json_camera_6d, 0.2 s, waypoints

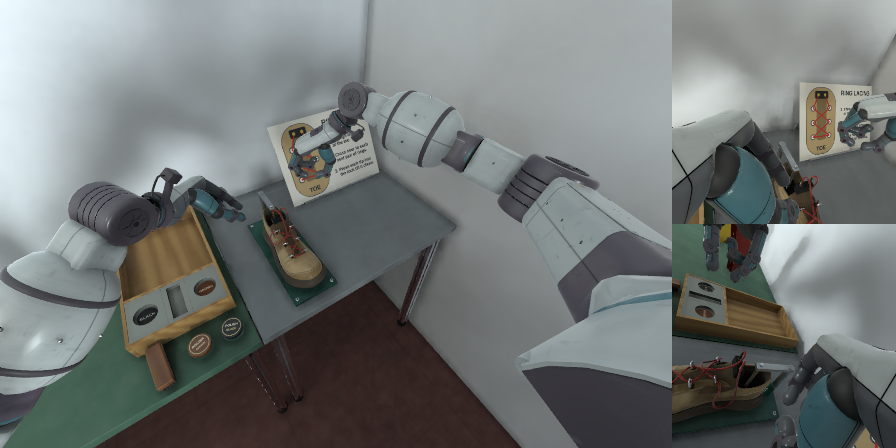R -72 -140 829, -5 69 72, -100 -6 -2, 5, tips 24 40 133, 27 76 135, 9 54 93. L -235 -32 657, 64 32 70, 41 62 -67, 7, tips 22 -38 153, 24 -78 155, 9 -54 93. Base. Head -23 45. Camera 1537, 0 -70 -71
{"right": {"position": [-0.072, -0.140, 0.829], "rotation": [-0.033, 0.718, -0.695, -0.998, -0.061, -0.016], "gripper": 0.005, "thumb": [0.024, 0.040, 0.133], "index": [0.027, 0.076, 0.135], "middle": [0.009, 0.054, 0.093]}, "left": {"position": [-0.235, -0.032, 0.657], "rotation": [0.650, -0.713, -0.263, 0.412, 0.622, -0.667], "gripper": 0.007, "thumb": [0.022, -0.038, 0.153], "index": [0.024, -0.078, 0.155], "middle": [0.009, -0.054, 0.093]}, "base": [0.000, 0.000, 0.000], "head": [-0.407, 0.792]}

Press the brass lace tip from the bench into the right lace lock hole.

{"right": {"position": [-0.071, -0.141, 0.828], "rotation": [-0.032, 0.708, -0.705, -0.998, -0.055, -0.010], "gripper": 0.005, "thumb": [0.024, 0.040, 0.133], "index": [0.027, 0.076, 0.135], "middle": [0.009, 0.054, 0.093]}, "left": {"position": [-0.239, -0.028, 0.645], "rotation": [0.650, -0.713, -0.263, 0.403, 0.618, -0.675], "gripper": 0.008, "thumb": [0.022, -0.039, 0.153], "index": [0.024, -0.078, 0.155], "middle": [0.009, -0.054, 0.093]}, "base": [-0.001, 0.000, 0.001], "head": [-0.405, 0.793]}
